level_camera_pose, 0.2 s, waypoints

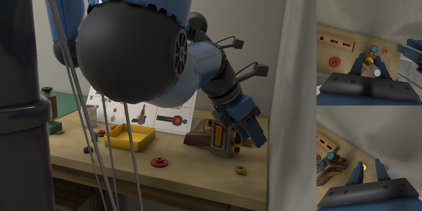R 222 241 611, 57 79 23, 37 0 -93, 36. L 192 199 759, 45 88 -14, -31 0 -95, 35. Base. Camera 356, 1 27 96, 100 -2 0
R555560403557579523537500407036 L548550440545588486469500405035 B500500500

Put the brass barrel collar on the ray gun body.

L548554440545588486469500405000
